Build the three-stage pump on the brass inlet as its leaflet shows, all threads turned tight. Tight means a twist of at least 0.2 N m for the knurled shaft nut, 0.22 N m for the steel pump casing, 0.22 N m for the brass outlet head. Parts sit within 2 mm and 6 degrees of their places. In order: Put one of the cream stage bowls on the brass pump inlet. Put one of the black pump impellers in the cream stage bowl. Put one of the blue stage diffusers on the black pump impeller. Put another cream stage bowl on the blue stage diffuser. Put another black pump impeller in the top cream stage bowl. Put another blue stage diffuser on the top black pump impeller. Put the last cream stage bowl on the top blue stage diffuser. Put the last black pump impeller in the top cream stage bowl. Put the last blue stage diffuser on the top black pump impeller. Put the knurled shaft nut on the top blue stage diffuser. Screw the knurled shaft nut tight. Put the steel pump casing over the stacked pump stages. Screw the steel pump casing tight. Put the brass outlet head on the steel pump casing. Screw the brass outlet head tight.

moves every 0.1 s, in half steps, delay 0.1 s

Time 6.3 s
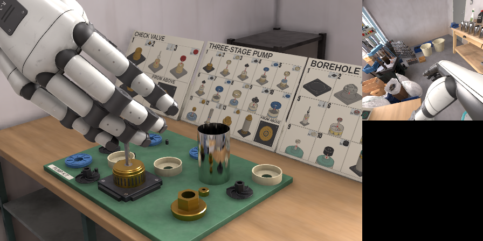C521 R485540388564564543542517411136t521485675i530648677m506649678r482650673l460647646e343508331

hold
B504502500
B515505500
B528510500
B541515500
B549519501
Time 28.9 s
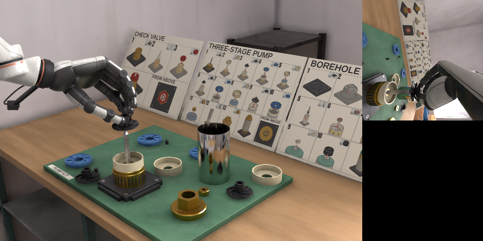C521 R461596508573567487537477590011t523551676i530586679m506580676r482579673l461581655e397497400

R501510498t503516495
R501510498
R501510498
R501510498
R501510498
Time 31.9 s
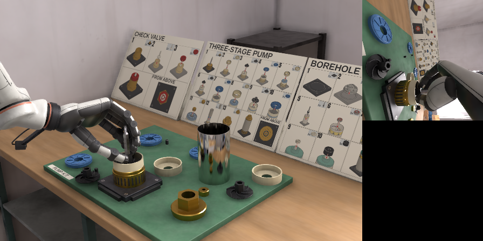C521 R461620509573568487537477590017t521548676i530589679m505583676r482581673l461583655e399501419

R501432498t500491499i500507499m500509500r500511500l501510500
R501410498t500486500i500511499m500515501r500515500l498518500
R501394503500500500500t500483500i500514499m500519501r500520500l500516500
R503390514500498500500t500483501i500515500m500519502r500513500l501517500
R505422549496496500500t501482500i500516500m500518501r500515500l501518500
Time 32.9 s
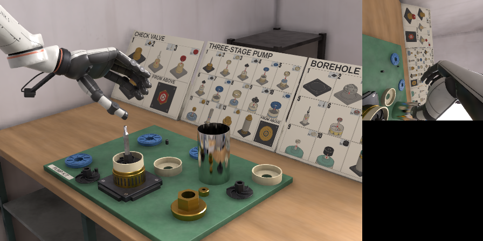C521 R464597534573567488530484594088t521512676i530621678m505621678r482622673l461623656e400500418

R513558601497488501500l499504499
R511560600498486499500
R511558600496486499500l499504498
R513560601496488500500
R512562592497488501500
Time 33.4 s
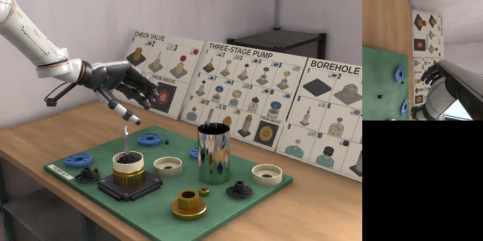C521 R467613563574567490521491597089t521511676i530621678m505621678r482622673l461625656e404513446

R509566578500488500500l499504499
R506562547l499503499
R502552518503494499500l499504499
R501530503l500501499
Rl501499500
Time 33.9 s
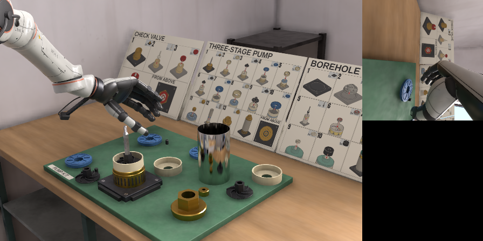C521 R469629578574567493515494599089t521511676i530621678m505621678r482622673l460627655e407528462

hold
Rl500499500
R499502497
R499518497
R499534497
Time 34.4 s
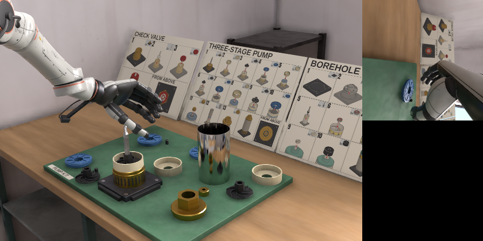C521 R469631578574567494515493599089t521511676i530621678m505621678r482622673l461625655e408528462

R501538498
R500530500
R499520497
R499514497502500501500
hold
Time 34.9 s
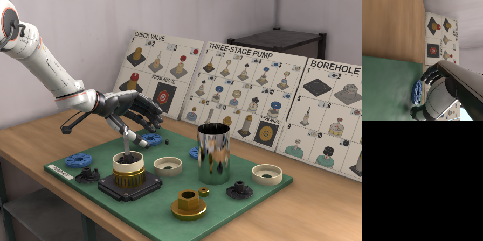C521 R469639578574567494515493599089t521511676i530621678m505621678r482622673l461625655e408532466

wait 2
Rt501506500i500494500m500494500r500495500l500494500
Rt501512500i500489500m500489500r500489500l500488500
Rt501512500i500489500m500489500r500489500l500489500
Rt501505500i500498500m500499500l500495500
Rt501511499i500496499m500500499
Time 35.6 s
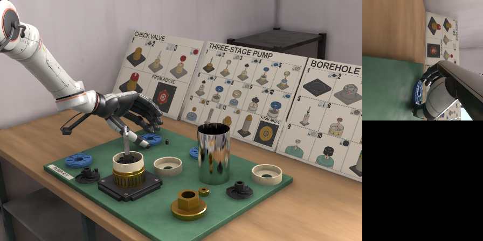C521 R469640578574567494515493599072t521519677i530613678m505611678r482612673l461614655e408533466

Rt501520498i499491499m500498499
Rt502520498i499489499
Rt502521497i499484498m500494499r500498500l500498500
Ri500481498m500495499r500495500l500495500
Rm500496500
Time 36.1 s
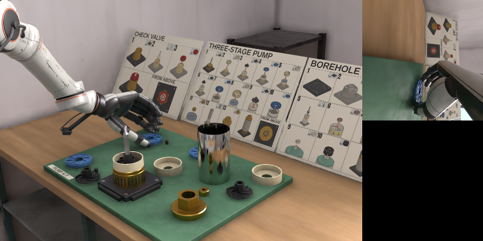C521 R469640578574567494515492599066t521524676i530615678m505608677r482610673l461612655e408533466

Rt502519497i500482498
Rt502517498i499484499
R499492497t502515498i499485499m500501500
R499478497t502512498i499486499
R500454489t502510499i499488499m500502500
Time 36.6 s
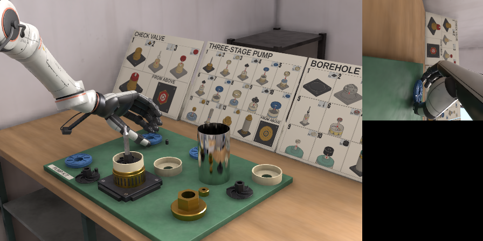C521 R468639578574567494515492599065t520524676i530615678m505605677r482605673l461608655e408533466

R499432474500502500500t502508499i499489499
R496422449500504500500
R490424424500506500500t502509499i500487499
R488430406500508500500t502511499i500487499
R489430400498510499500t501513499i500487499
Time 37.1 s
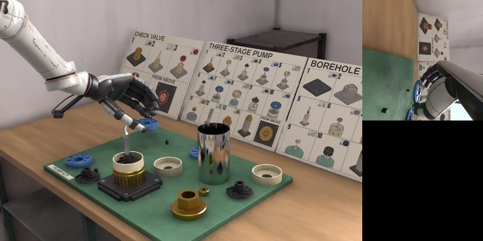C521 R467621565574567493517491598066t521522676i530614678m505606677r482605673l461608655e406520454

R491430398497510501500
R490432400497510501500
R490434400497510501500
R489432400496512500500t502512499i499489499
R491430398496512500500
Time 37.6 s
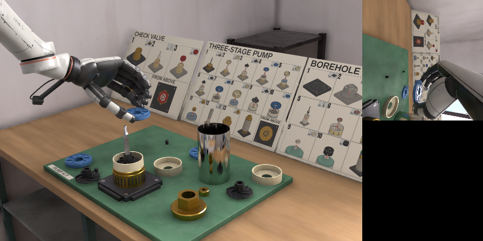C521 R464602538573567489523491597066t521522677i531614678m505606677r482605673l461608655e402504428

R490430400497510501500t502511499i499490499
R489446398497510501500t502510499i499489499
R490474402497510501500
R494506425496508500500
R497532463
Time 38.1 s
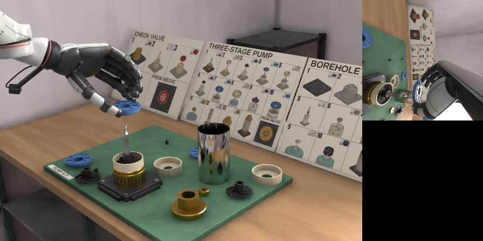C521 R461590510572567483530491595067t521522677i530614678m505606677r482605673l461608655e397497398

R500538489
R501522498498504499500
hold
Rt501511499
hold
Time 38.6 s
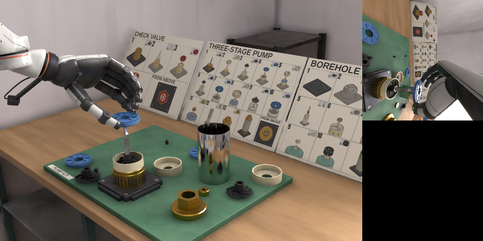C521 R461596509572567481532492594067t522522677i530614678m505606677r482605673l461608655e397498401

R501508498
R501522496498500499500
R500538496
R499550497
R501556498
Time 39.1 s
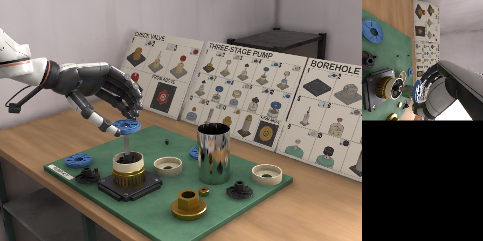C521 R461603509572566480532493594067t522522677i530614678m505606677r482605673l461608655e398498406

R501560498
R501556498
R499550497
R500538496
R501524496
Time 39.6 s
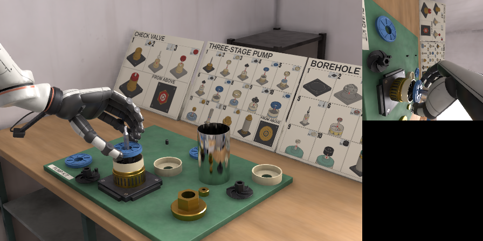C521 R460617509572566480532493594067t522522677i530614678m505606677r482605673l461608655e399500415

R501512498
R501510498
R501508498
hold
hold
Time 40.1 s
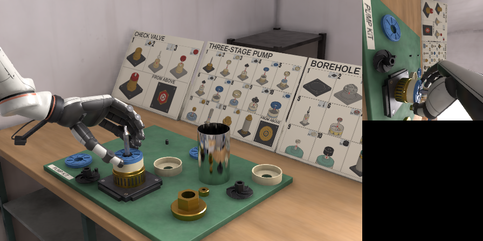C521 R461621509572566480532493594067t521522677i530614678m505606677r482605673l461608655e400500419

Rt500509499i500491499
Rt500503500i500497500
Rt500499500i500501500r500501500l500501500
Rt500499500i500501500m500502500r500502500l500502500
Rt500498500i500502500m500503500r500503500l500503500
Rt500498500i500502500m500503500r500503500l500503500
Rt501494500i500506500m500507500r500507500l500507500
Rt501490500i500510500m500513501r500516500l500515500
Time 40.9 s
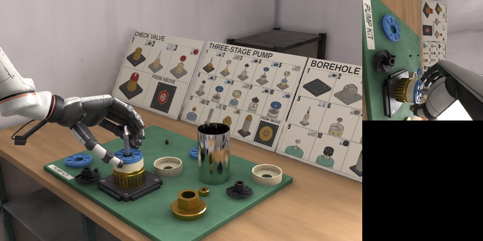C521 R461621509572566480532493594073t521519677i530617678m505610677r482609673l461612655e400500419

Ri500507500m500512501l501511501
Ri500502500
Ri500498500l500502500
hold
R499496497
R499484497
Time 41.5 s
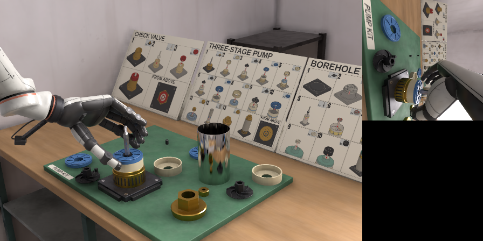C521 R461621509572566480532493594092t522509677i530623678m505623678r482624673l461625656e400500419

R501468498
R501440498
R503416499500502500500
R512406507502516501500
R525408520505532504500
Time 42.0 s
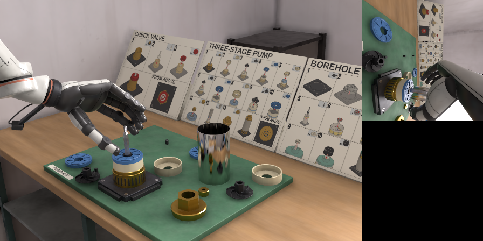C521 R461606509572566480534492594092t522509677i530623678m505623678r482624673l461625656e398498408

R534430530505548504500
R540460534505556504500
R542482537505558504500
R544490536507558503500
R545494534507560503500
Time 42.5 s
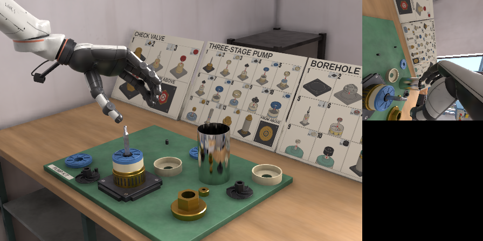C521 R469593516555571456570491571092t522509677i530623678m505623678r482624673l461625656e401502425

R547496535506560502500
R544502531506554502500
R543508529506552502500
R540514524504548501500
R535524520504542501500
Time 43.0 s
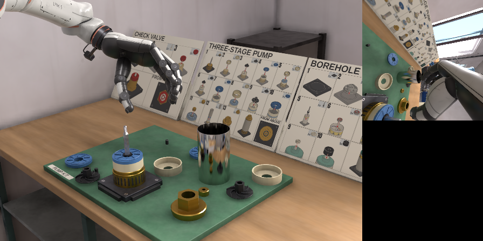C521 R480593525519577439598491519092t522509677i530623678m505623678r482624673l461625656e413524457

R532532518504538501500
R527560514504532501500
R520596510501524503500
R512612502500514500500
R504612500
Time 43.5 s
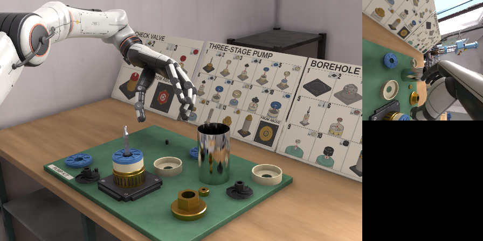C521 R485607529499579439599493490092t522509677i530623678m505623678r482624673l461625656e421543470

R501588498
R499566497
R499532497
R499510497
R501500498
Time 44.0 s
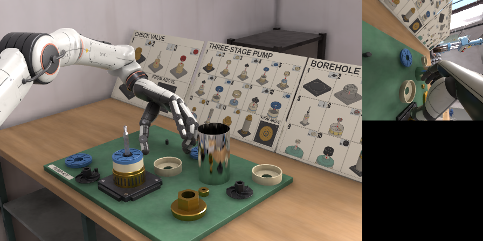C521 R486629529498578438599493488092t522509677i530623678m505623678r482624673l461625656e423551473

R501498498
hold
R501512496
R501528496
R501538496
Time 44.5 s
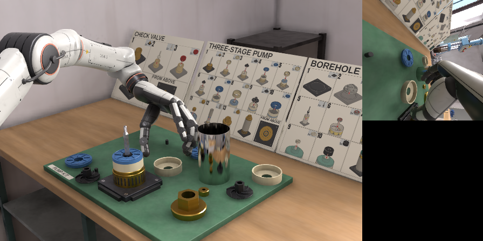C521 R486632529498579439599493488092t522509677i530623678m505623678r482624673l461625656e423552474

R501534498
R499526497
R499516497
R501506498
hold
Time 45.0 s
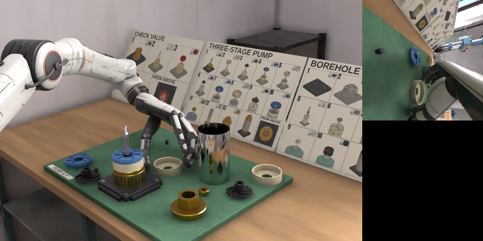C521 R486638530498579438599493488092t522509677i530623678m505623678r482624673l461625656e423555475

hold
R500498496t500501500m500498500r500499500
Rt500507500i500494500m500493500r500493500l500496499
Rt500511500i500489500m500488500r500489500l500492499
Rt500511500i500489500m500495500r500489500l500491499
Rt500503500i500496500m500495500r500495500l500497500
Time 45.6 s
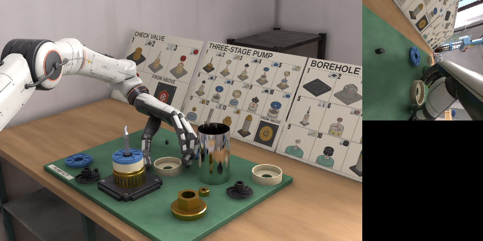C521 R486639529498579439599493488079t522516677i530617678m505616678r482617673l461619655e423555475

Rt500499500m500499500r500496500l500495500
Rt500507499i500496499m500497499r500496500l500495500
Rt500515498i500492499m500496499
Rt501518498i500490499m500496499
Rt501515498
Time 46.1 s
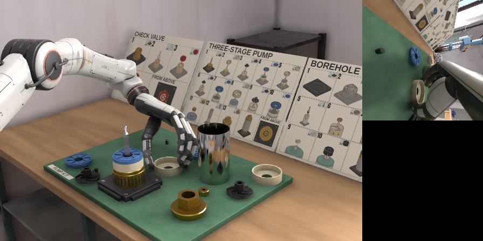C521 R486639529498579439599493488069t521521676i530614678m505609677r482608673l461611655e423555475

Rt502516499i499485499m500496500r500496500l500496500
Rt502515499
R501498498t502513499i499487499
Rt502510499i499490499m501500500
Rt501506499i499491499m500501500
R499488497t501504499i499493499m500502500
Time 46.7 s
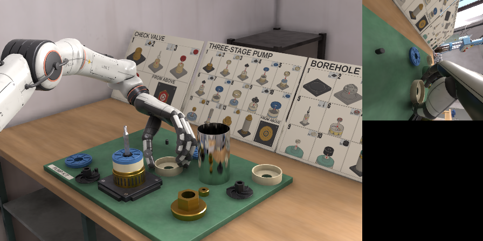C521 R486639530499579439599493488066t521522677i530614678m505605677r482605673l461607655e423555475

R499472497t501503500m500503501
R501444498m500501501
R501418498t501507500i500493500
R501396496t501510499m500499500
R498388495
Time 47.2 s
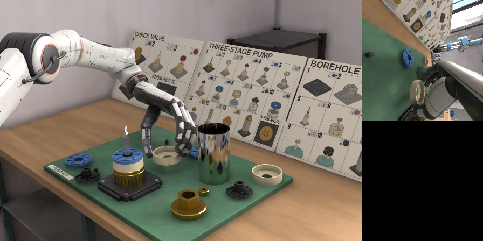C521 R486627530499579439599493488070t522519677i529613678m505608678r482604673l461607655e423550473

R493384491499492502500t500508499
R484384485497482501500t500506499i500493499
R474410478498474499500t500505500
R467444475500466500500i500494500
R464464470500462500500
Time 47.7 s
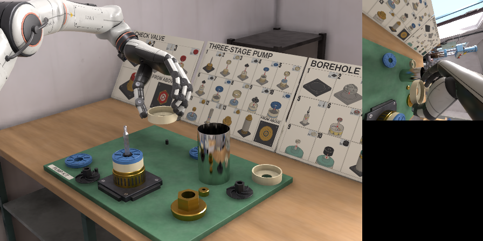C521 R484598527506579439600493501069t521520676i530613678m505607678r482604673l461607655e418532463

R463474469500460500500
R458482465500456500500
R453488461500452500500t501505500i499495499m500501500
R450490456502448501500t501504500
R449492453502446501500
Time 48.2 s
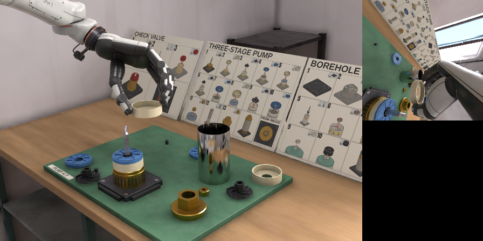C521 R474593519531578446591493541069t521520677i530613679m505607678r482604673l461607655e406509440

R449494453502446501500t501506500
R454498457502452501500t501509499i500493499m500499499
R468510467501464503500t501510499
R482518478501480503500
R495512492501494503500
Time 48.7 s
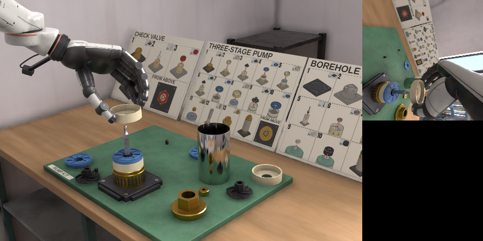C521 R462593509553578467560492579068t522520677i530613678m505607677r482604673l461607655e399498408

Rt500508499
R503498499499500502500
hold
hold
R503514499501502503500
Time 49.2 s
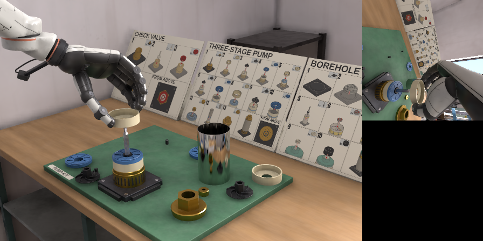C521 R461594509553579468559493581068t521520677i530613678m505607677r482604673l461607655e399498407

R505532498
R503550497
R501562498
R499568497
R501562498
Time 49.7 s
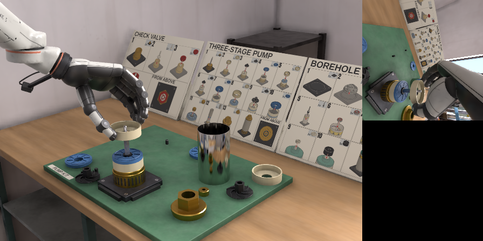C521 R462605509552579468560494580068t521520677i530613678m505607677r482604673l461607655e400499413

R501542498
R499524497
R499514497
R501510498
R501506498
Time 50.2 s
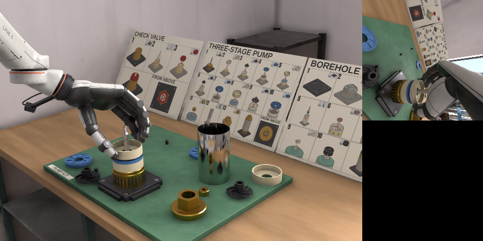C521 R462616509552579468560494580068t521520677i530613678m505607677r482604673l461607655e401501419

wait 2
Rt501506500i500494500
Rt500502500i500498500
Rt500499500i500501500r500501500l500501500
Rt500499500i500501500m500502500r500502500l500502500
Rt500498500i500502500m500503500r500503500l500503500
Rt500498500i500502500m500503500r500503500l500503500
Rt500495500i500505500m500507500r500507500l500507500
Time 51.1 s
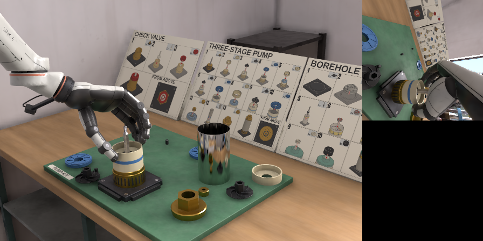C521 R462617509552579468560493580072t521518677i530615678m505609677r482606673l461609655e401501420

Rt500492500i500508500m500512501r500515500l500515500
Rt500494500i500505500r500514500l501510501
hold
Rl500502500
hold
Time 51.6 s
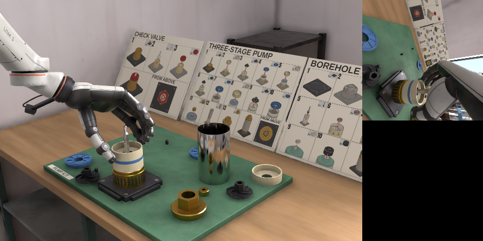C521 R462617509552579468560494580090t521511677i530623678m505621678r482623673l462623656e401501420

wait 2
R501496496
R501484496
R501470498
R501460498
R499458497
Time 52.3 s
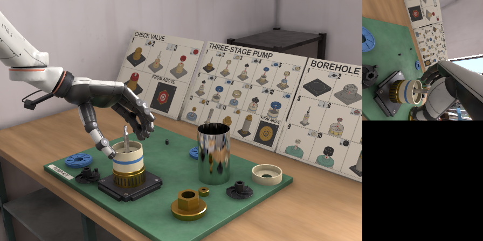C521 R462613509552579468560493580090t521510677i530622678m505622678r482623673l461626655e400500418

R499472497
R501488498
hold
hold
R501476498t500503500i500497500m500497500r500498500l500498500
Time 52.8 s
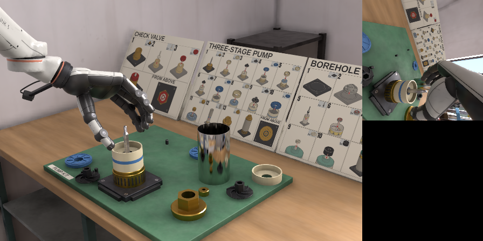C521 R462608509552579468560493580090t521510677i530622678m505622678r482623673l461626655e400499414

R498450499500502500500t500509500i500492500m500492500r500492500l500493500
R483432506501516498500t500512500i500488500m500488500r500489500l500489500
R467436515500532496500t500511500i500488500m500488500r500488500l500490499
R450472524498544495500t500510500i500488500m500488500r500488499l500490499
R443516528496554492500t500509500i500488500m500488500r500487499l500489500
